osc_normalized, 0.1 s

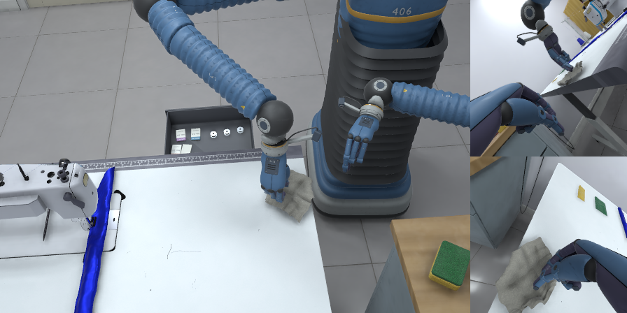R 655 -377 139, -31 17 -94, 91 -24 -34, 4, tips 17 27 144, 15 59 142, 7 34 81, -9 31 71. L 558 -195 100, 52 -24 -82, -74 35 -57, 7, tips 15 -24 144, 16 -59 142, 5 -34 82, -9 -32 71. Camera 1383 -430 1148, -64 -6 -77, -3 100 -5

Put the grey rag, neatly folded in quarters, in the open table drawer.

[-0.002, 0.000, -0.016, 0.000, 0.000, 0.000, 0.92, 0.000, 0.000, 0.000, 0.000, 0.000, 0.000, 0.000, 0.000, 0.000, 0.000, 0.000, 0.000, 0.000, 0.000, 0.000, 0.000, 0.000, 0.000, 0.87, 0.000, 0.000, 0.000, 0.000, 0.000, 0.000, 0.000, 0.000, 0.000, 0.000, 0.000, 0.000]
